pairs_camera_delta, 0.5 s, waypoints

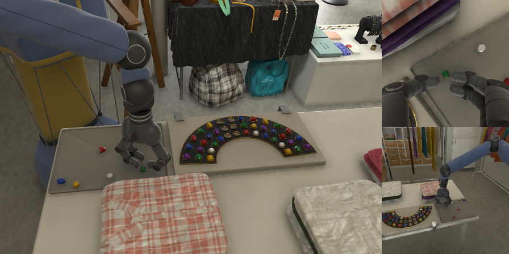R -135 108 960, -4 75 67, -91 -30 28, 19, tips 0 -22 159, 15 20 160, -15 20 160. Base. Camera 725, 3 -75 -66

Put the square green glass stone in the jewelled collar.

position x=-1 y=+10 z=+9 rotation rx=+0.0 ry=+0.2 rz=+0.2 grip=-1 thumb thumb_x=+0 thumb_y=+1 thumb_z=+0 index index_x=+0 index_y=+0 index_z=+0 middle middle_x=+0 middle_y=+0 middle_z=+0 | base forward=+0 left=+0 turn_left=+0.0
